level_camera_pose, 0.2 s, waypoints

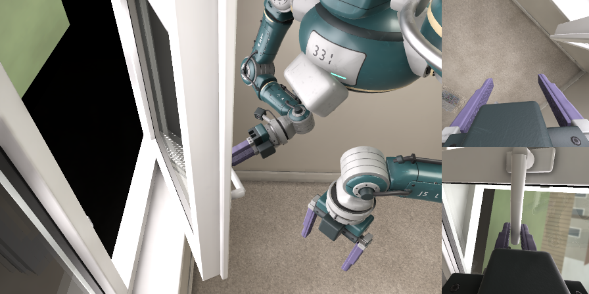R -1 665 546, -87 37 -32, -37 -93 -6, 17. L 197 604 293, 0 100 0, -69 0 73, 80. Camera 1974, 0 74 67, 100 0 0
R500666387413537468463407494017 L549651323500600500431500573080

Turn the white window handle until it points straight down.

R501672386416540463455411506000
